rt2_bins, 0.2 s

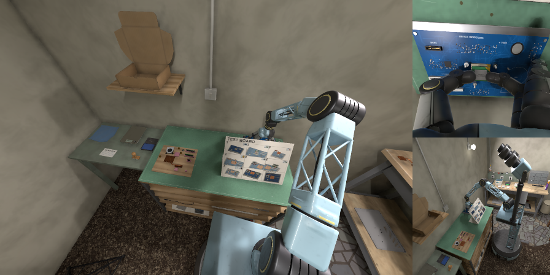R 840 -29 863, 0 1 -100, -11 99 1, 18, tips 0 -23 158, 30 111 168, 0 19 160, -30 111 168. Base. Head 15 48. Camera 16 224 1741, 65 17 -74, 26 -97 0

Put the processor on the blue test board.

0 128 127 126 128 128 128 249 128 128 128 128 128 128 128 128 128 128 128 128 128 128 128 128 128
